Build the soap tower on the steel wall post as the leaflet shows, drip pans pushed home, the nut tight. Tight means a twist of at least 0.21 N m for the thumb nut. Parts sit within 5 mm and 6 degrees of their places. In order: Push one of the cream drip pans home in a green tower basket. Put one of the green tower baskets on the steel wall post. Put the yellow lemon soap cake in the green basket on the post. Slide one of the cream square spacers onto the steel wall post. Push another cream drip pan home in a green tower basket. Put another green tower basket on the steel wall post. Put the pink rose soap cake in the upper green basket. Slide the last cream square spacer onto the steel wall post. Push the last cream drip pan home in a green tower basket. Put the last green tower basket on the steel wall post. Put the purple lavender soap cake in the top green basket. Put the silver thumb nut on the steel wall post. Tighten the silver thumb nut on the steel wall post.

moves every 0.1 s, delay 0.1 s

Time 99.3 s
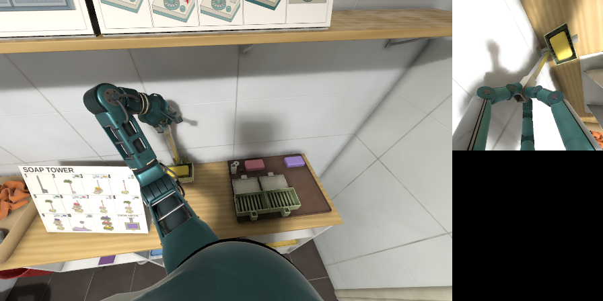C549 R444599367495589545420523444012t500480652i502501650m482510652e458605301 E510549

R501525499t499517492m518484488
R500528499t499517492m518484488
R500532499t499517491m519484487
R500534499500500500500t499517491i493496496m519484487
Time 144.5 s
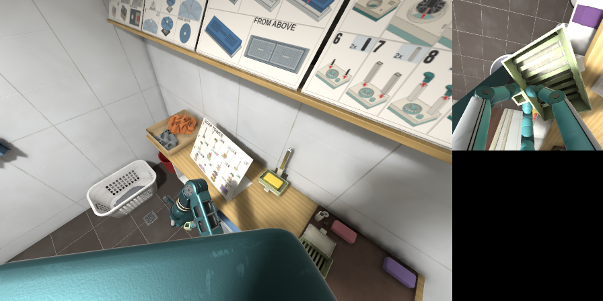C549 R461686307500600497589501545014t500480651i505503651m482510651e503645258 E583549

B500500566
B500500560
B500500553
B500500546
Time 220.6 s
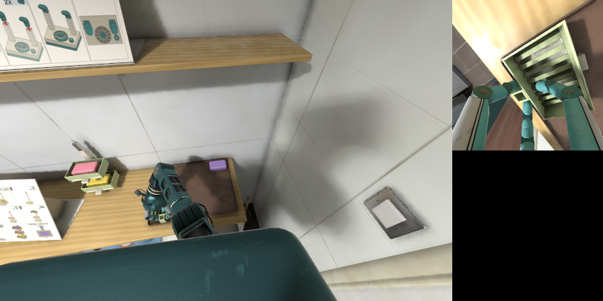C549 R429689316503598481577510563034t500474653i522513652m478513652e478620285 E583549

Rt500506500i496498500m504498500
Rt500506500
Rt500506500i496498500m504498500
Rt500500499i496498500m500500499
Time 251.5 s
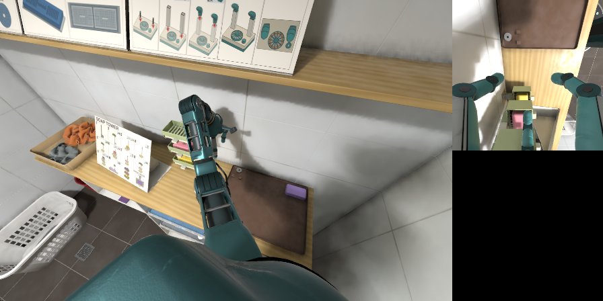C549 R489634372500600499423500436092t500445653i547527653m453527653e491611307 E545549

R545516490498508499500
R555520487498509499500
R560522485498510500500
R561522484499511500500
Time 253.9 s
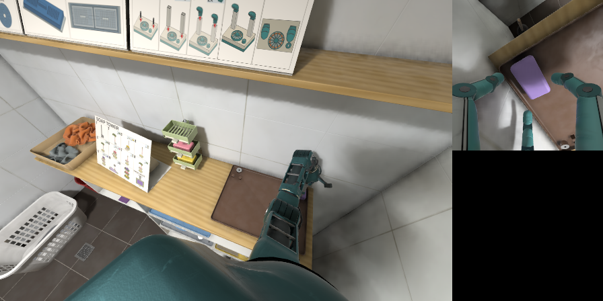C549 R595682350500600500401500484092t500445653i547527653m453527653e543624291 E545549

R499507501
R500512501
R501516501
R501517500
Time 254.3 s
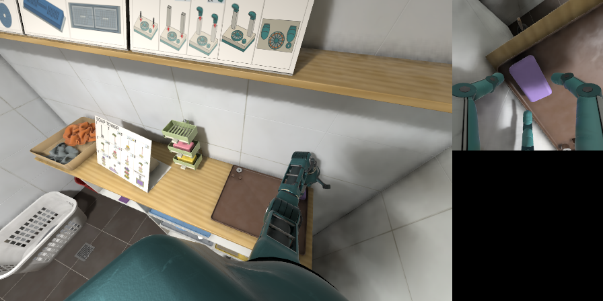C549 R595685351500600500401500483092t500445653i547527653m453527653e544624291 E545549

R500515500
R500511500
R500507501
R500503500
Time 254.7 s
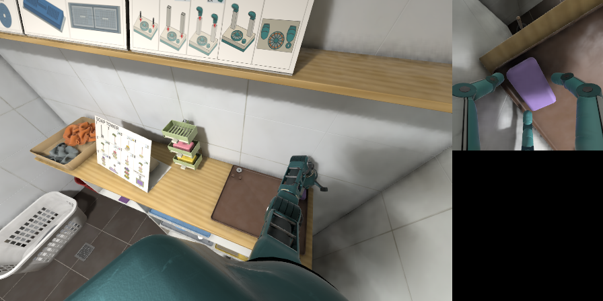C549 R595692351500600500401500484092t500445653i547527653m453527653e544623292 E545549

R500501500
Rt500503500i498499500m502499500
Rt500505500i496498500m504498500
hold
Rt500505500i496498500m504498500
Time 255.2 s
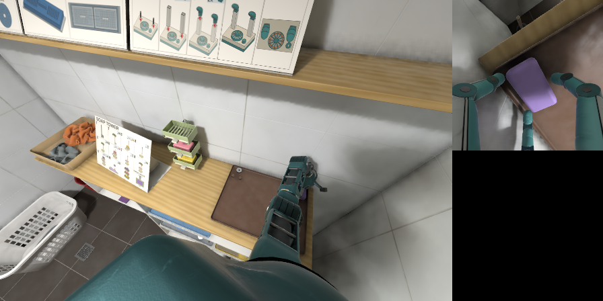C549 R595692351500600500401500483088t500448653i546526653m454526653e544623292 E545549

Rt500505500i496498500m504498500
Rt500505500i496498500m504498500
Rt500501500i496497500m504497500
Rt500499500i500500499m504497500
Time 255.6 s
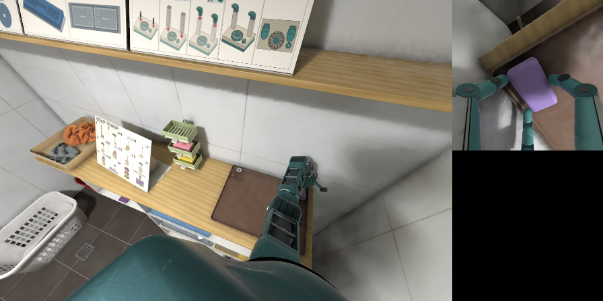C549 R595692351500600500401500483079t500453653i542524653m459524653e544623292 E545549

Rm505497500
hold
Rt500501500m501500500
Rt500506499i492496499m506496498
Rt500512498i486492498m513492497
Rt500514497i481489496m518490495
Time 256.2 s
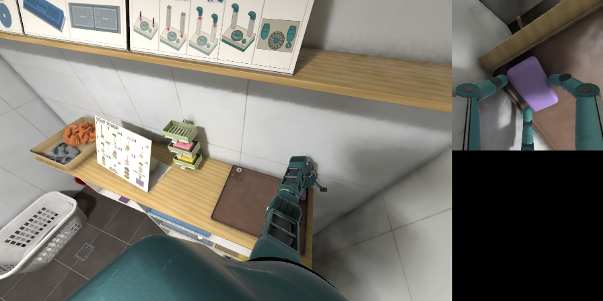C549 R595692351500600500401500484078t500453653i543525652m461522653e544623292 E545549

hold
R500497500m514492496
R500494500
R500488500
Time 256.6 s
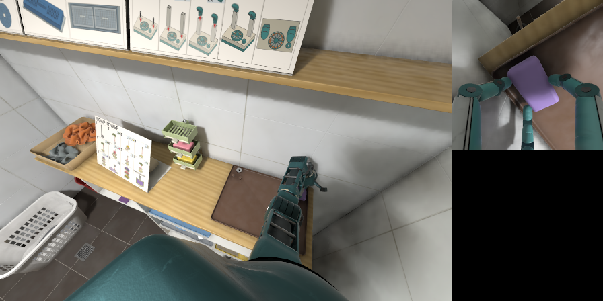C549 R595692351500600500401500484069t500460651i543525652m466520652e544623292 E545549

R500483500
R500478500
R500476499
R500480499
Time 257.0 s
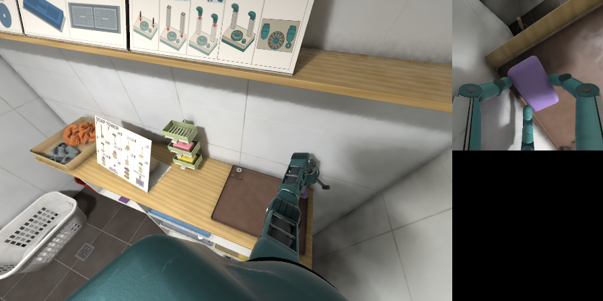C549 R595686351500600501401500483069t500460651i543525652m466519652e544624291 E545549

R500487500
hold
hold
hold
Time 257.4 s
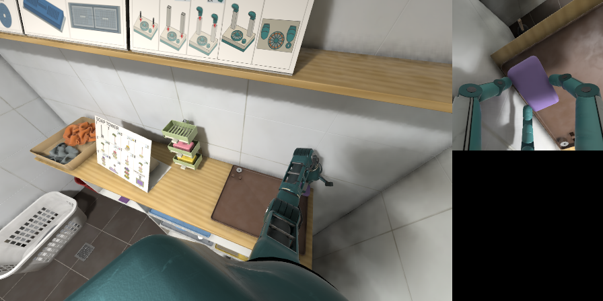C549 R595680351500600500401500483069t500460651i543525652m466519652e543624291 E545549

R500499500
hold
R497499498500501500500
R493498496
R486498491499502501500
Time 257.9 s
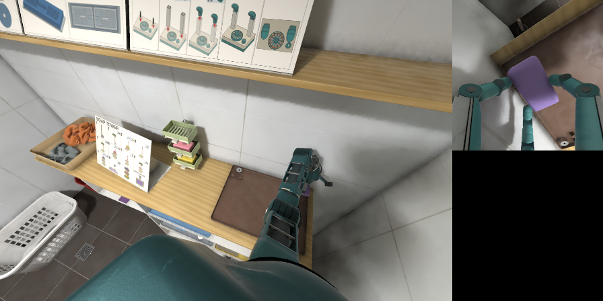C549 R594680350500600500401500484069t500460651i543525652m466519652e543624291 E545549

R478497486499504501500
R467495479499505501500
R458493474499506501500
R451492469499506501500
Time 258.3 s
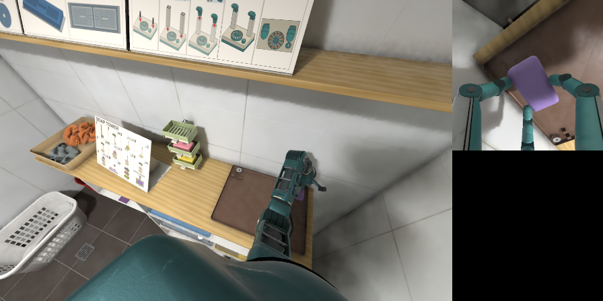C549 R583678343499600500401499490068t500460651i543525652m467519652e537631286 E545549

R448491466500505501500
R450491466500504501500
R454491469
R463493475499501501500
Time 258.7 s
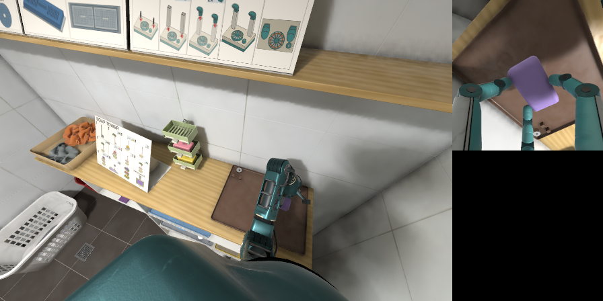C549 R565675332498600501400499496068t500460651i543525652m467519652e526642274 E545549

R473495481
R483496489
R491498494
R496499497
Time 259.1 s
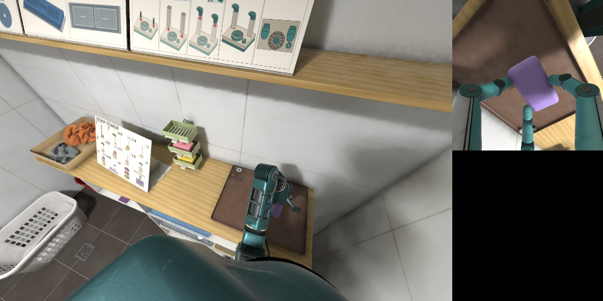C549 R552672323498600501400498497068t500460651i543525652m467519652e520645266 E545549

hold
hold
hold
R501497500
R501491500e501492501
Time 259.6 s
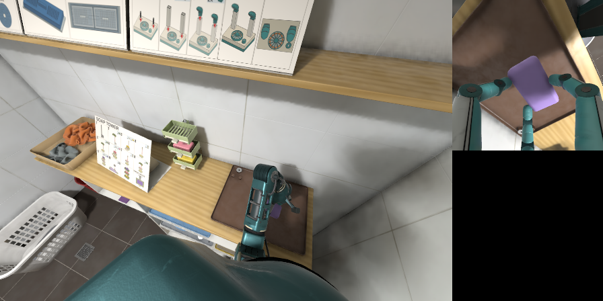C549 R551672322498600500400498497068t500460651i543525652m467519652e519646266 E545549

R500483500e500483500
R500476500e500477501
R500474500e501477502
R500475500e501478502
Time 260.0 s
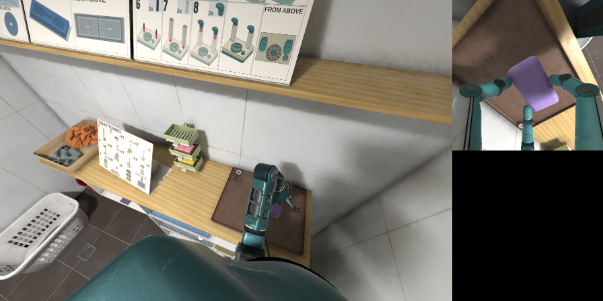C549 R551671322498600500400498497068t500460651i543525652m467519652e519647266 E545549

R500477500e500479501
R500479500e500479500
R500480500e500479500
R500485500e499480497
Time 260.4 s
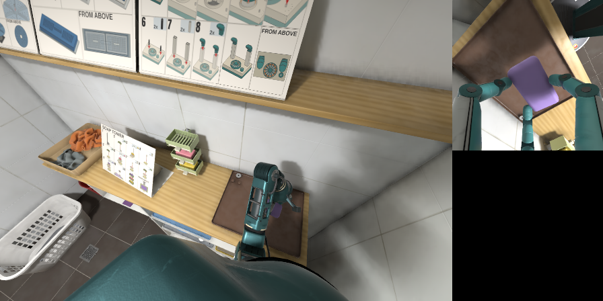C549 R551670323498600500400498497068t500460651i543525652m467519652e520646267 E545549

Re499488497
R500498499
hold
hold
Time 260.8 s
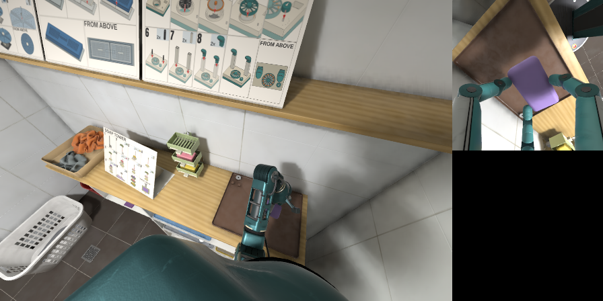C549 R551672322498600500400498497068t500460651i543525652m467519652e519646266 E545549

hold
B499500500
B492500500
B480500500
R498498499 B474500500
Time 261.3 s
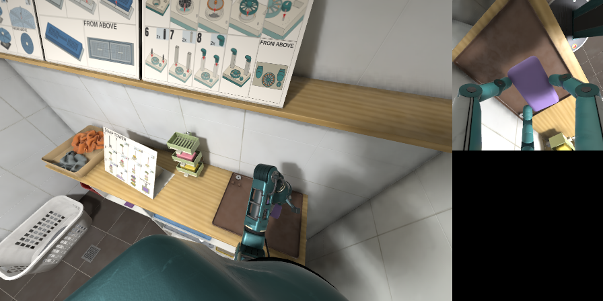C549 R551672322497600500400497497068t500460651i543525652m467519652e519645265 E545549

B479500500
B491500498
B499500493
B502500484
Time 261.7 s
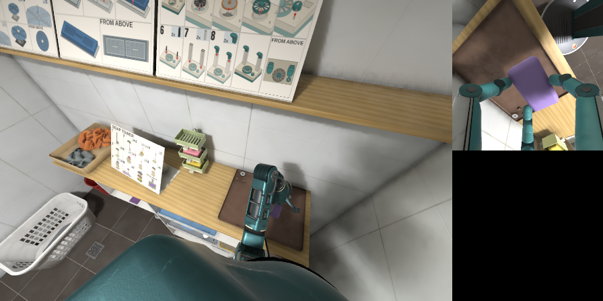C549 R552671324498600501400498497068t500460651i543525652m467519652e522646269 E545549

B501500474
R501499499 B500500465
B500500458
B500500450
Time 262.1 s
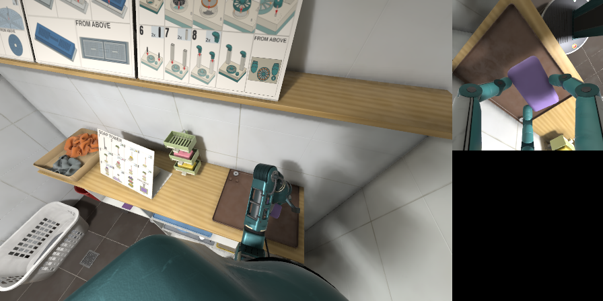C549 R551673322497600500400497497068t500460651i543525652m467519652e518645265 E545549

B500500442
R502501502 B500500436
R502501501 B500500430
R501500499500501500500 B500500426
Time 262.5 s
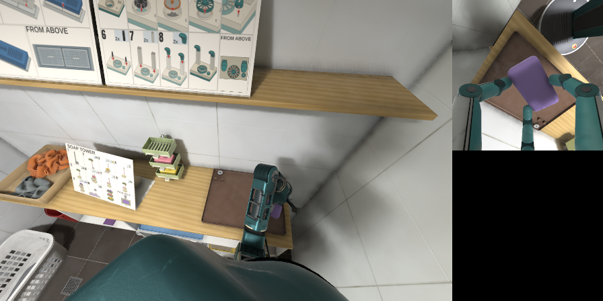C549 R552672322498600500400498497068t500460651i543525652m467519652e519645266 E545549

B500500422
B500500419
B500500417
B500500415
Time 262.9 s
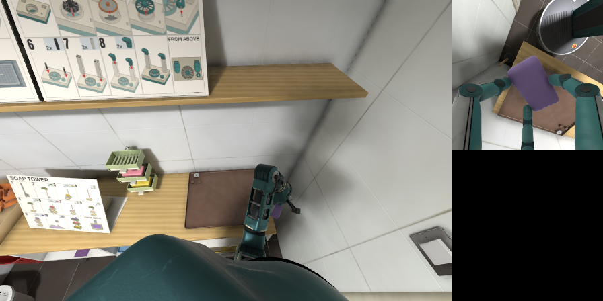C549 R552672323498600500400498498068t500460651i543525652m467519652e520646267 E545549

B500500416
B500500416
B500500418
B500500422
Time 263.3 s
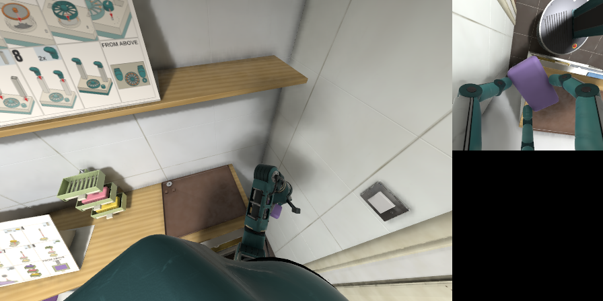C549 R552672322498600500400498498068t500460651i543525652m467519652e519645266 E545549

B500500426
B500500430
B500500436
B500500443
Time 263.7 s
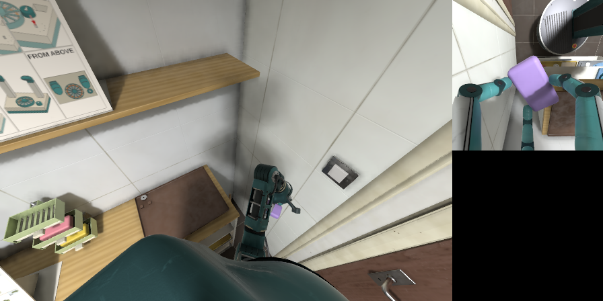C549 R552672322498600500400498498068t500460651i543525652m467519652e519646266 E545549

B500500450
R499499500 B500500457
B500500466
B500500475
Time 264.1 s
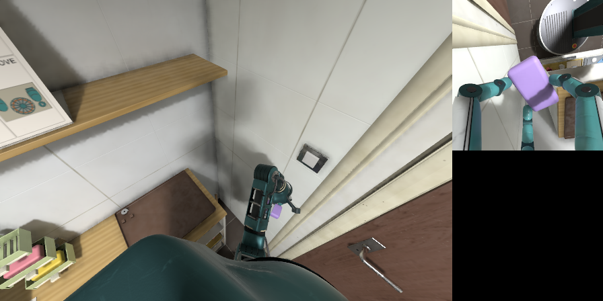C549 R552672322498600500400498498068t500460651i543525652m467519652e520646266 E545549

B500500484
R499499500500499500500
B495500499
B485500501
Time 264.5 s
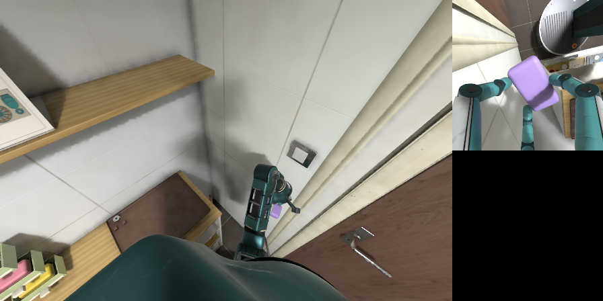C549 R552672322498600500400498498068t500460651i543525652m467519652e519646266 E545549

B473500501
B462500501
B453500500
B445500500
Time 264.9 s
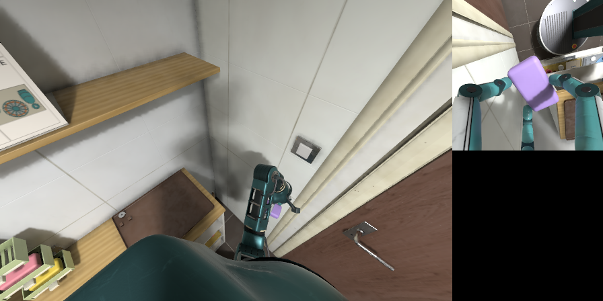C549 R551673322497600500400497497068t500460651i543525652m467519652e516645263 E545549

R499499499 B438500500
B434500500
B432500500
B432500501
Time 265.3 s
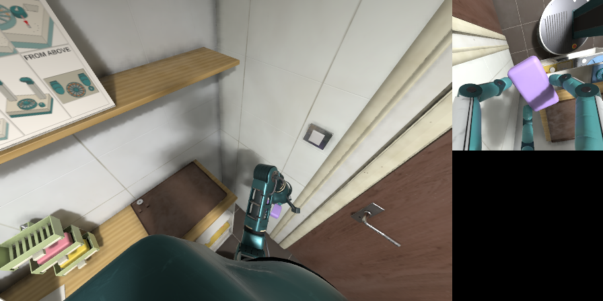C549 R551672322497600500400497497068t500460651i543525652m467519652e519646266 E545549

B434500501
B439500500
B445500500
B453500500
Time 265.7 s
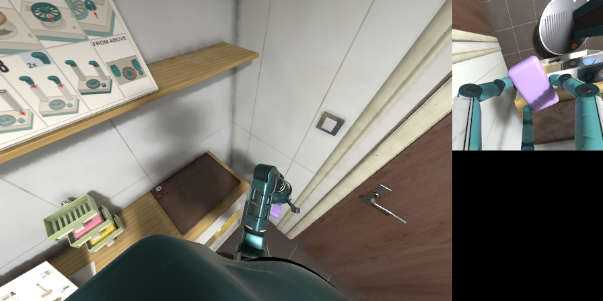C549 R552672323498600500400498497068t500460651i543525652m467519652e520646267 E545549

B463500500
B474500500
B485500500
B495500502
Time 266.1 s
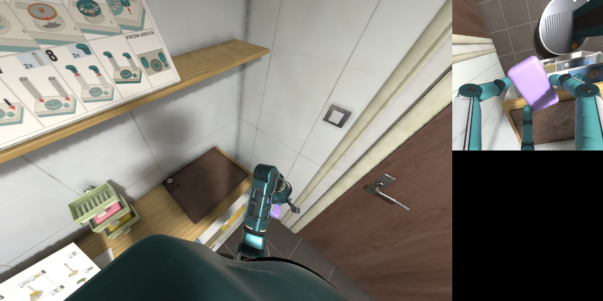C549 R552672323498600500400498497068t500460651i543525652m467519652e519646266 E545549

B500500507
B501500515
B500500523
B500500532
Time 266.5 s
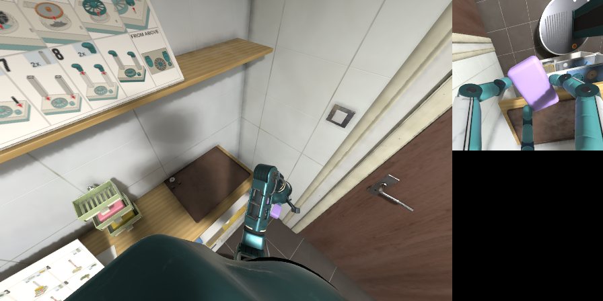C549 R551672322497600500400497497068t500460651i543525652m467519652e519646266 E545549

R497498499 B500500540
B500500547
R500500501 B500500553
B500500560
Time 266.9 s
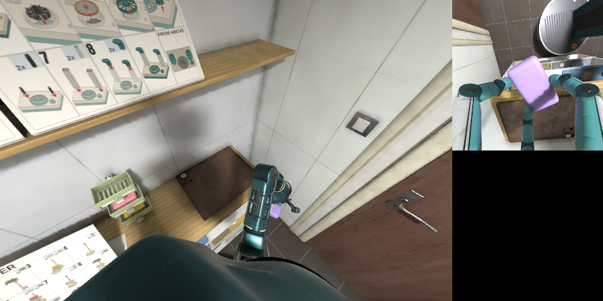C549 R551672323498600500400498497068t500460651i543525652m467519652e520646266 E545549

B500500566
R499499500 B500500571
B500500575
B500500578
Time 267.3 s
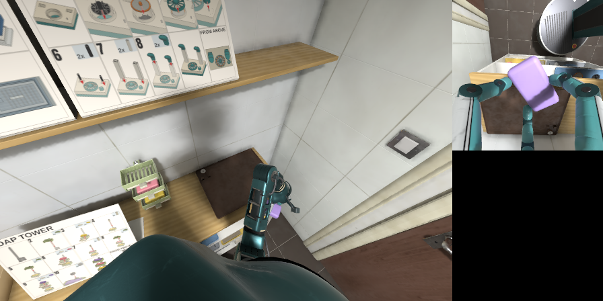C549 R551672323498600500400498497068t500460651i543525652m467519652e519646266 E545549

B500500582
B500500584
B500500585
B500500586
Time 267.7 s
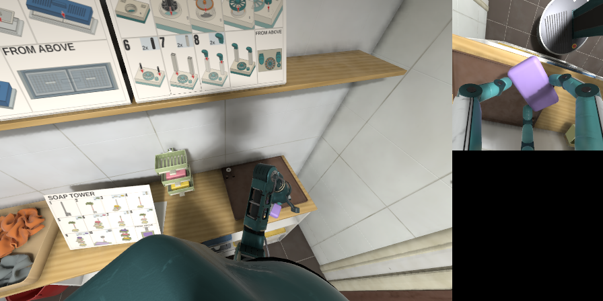C549 R551672323498600500400498497068t500460651i543525652m467519652e519645266 E545549

B500500585
B500500584
B500500582
B500500580
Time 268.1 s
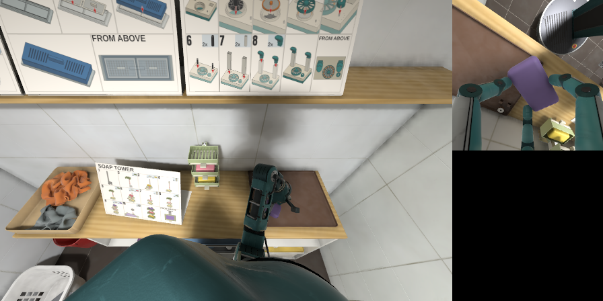C549 R551672323498600500400498497068t500460651i543525652m467519652e519645266 E545549

B500500576
B500500572
B500500566
B500500560
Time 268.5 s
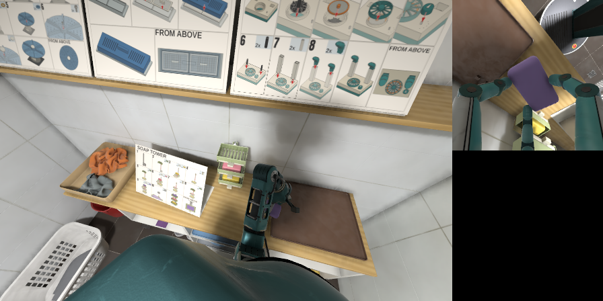C549 R551672323498600500400498497068t500460651i543525652m467519652e518645267 E545549

B500500553
B500500546
B500500539
B500500532
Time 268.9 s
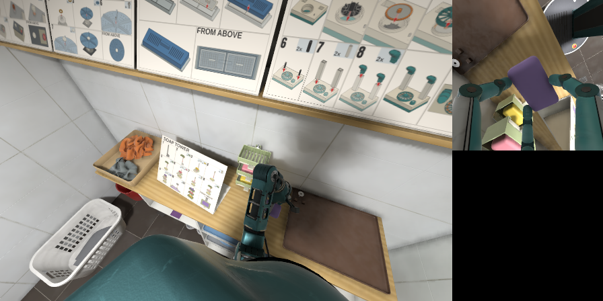C549 R551672323498600500400498497068t500460651i543525652m467519652e519645267 E545549

B500500524
R501499499 B500500516
hold
R501500499
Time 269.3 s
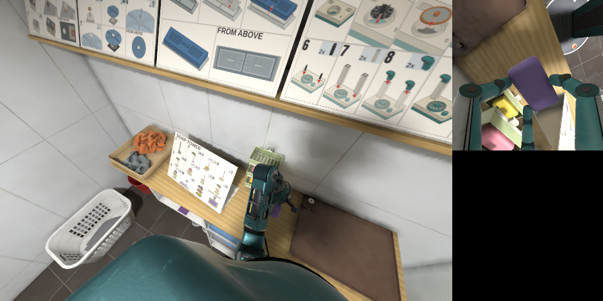C549 R551672323498600500400498497068t500460651i543525652m467519652e519645266 E545549

hold
hold
R500499500
hold
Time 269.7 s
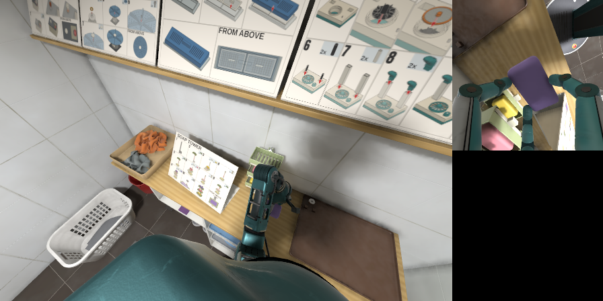C549 R551672323498600500400498497068t500460651i543525652m467519652e519646266 E545549

hold
E495500
E475500
E443500
E409500
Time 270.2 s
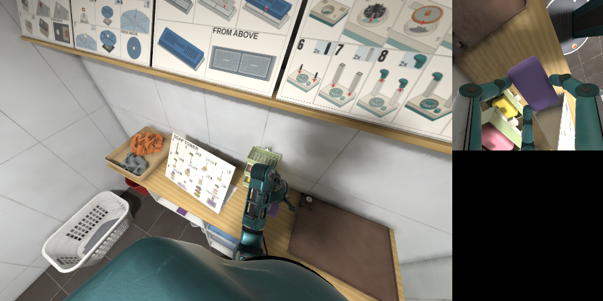C549 R547672325498600500400498492068t500460651i543525652m467519652e517646267 E543549

E384500
E375500
E384500
E409500
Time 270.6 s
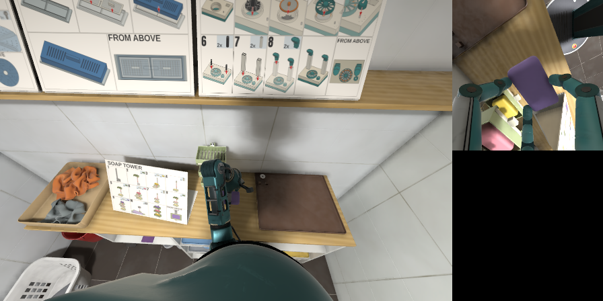C549 R499672335498600499415498448068t500460651i543525652m467519652e499646270 E516549

E444500
hold
hold
hold
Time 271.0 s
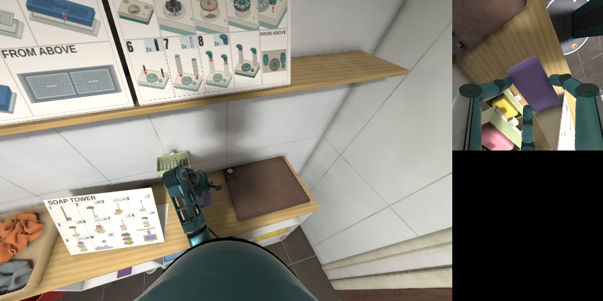C549 R472672330498600498430498429068t500460651i543525652m467519652e489646267 E501549

hold
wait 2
R499497501500499500500
R499493502501497500500
R497485505502493499500
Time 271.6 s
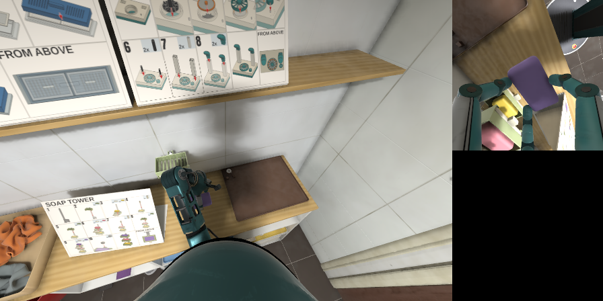C549 R472671330498600499431498427068t500460651i543525652m467519652e488645268 E501549

R494476508503490498500
R491465511505486497500
R488456514507483497500
R485449518508483496500
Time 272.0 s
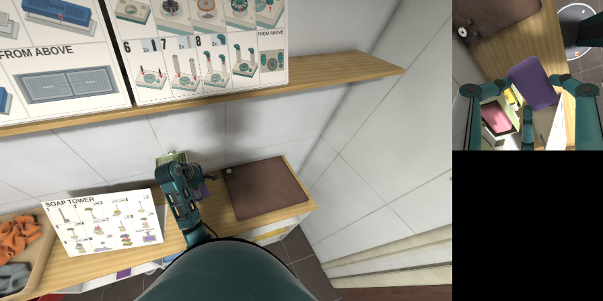C549 R470662333501600503442503419068t500460651i543525652m467519652e486644271 E501549

R481447521509485496500
R474450524508491498500
R468457528506499500500
R464472532501508503500
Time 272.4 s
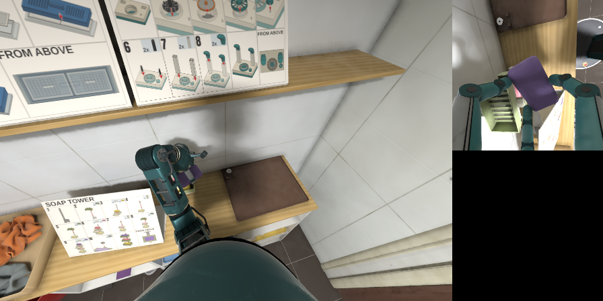C549 R460639344504599517460517410068t500460651i543525652m467519652e476636281 E501549

R462487533497515505500
R463498530493519507500
R467504524492520507500
R473506515493517506500
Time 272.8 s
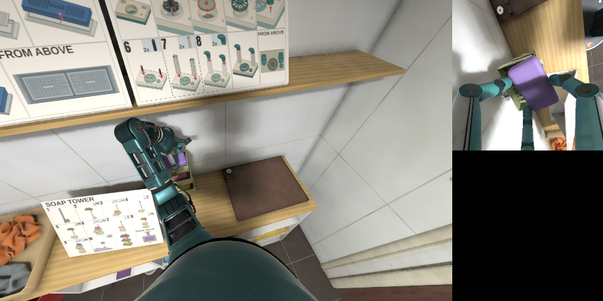C549 R444634357500600510441508420068t500461651i543525652m467519652e465621294 E501549

R477505507496511504500
R483503501498506502500
R489501499500502501500
hold
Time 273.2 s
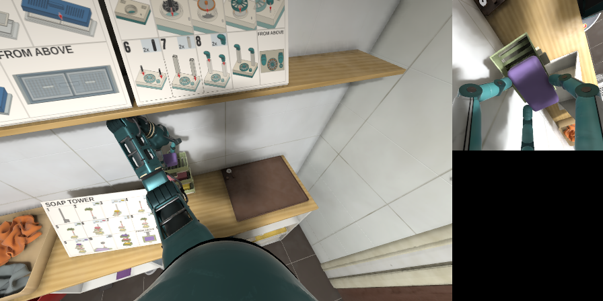C549 R436636360497600504430501429068t500461651i543525652m467519652e459612299 E501549

R499500500
hold
hold
R503500501
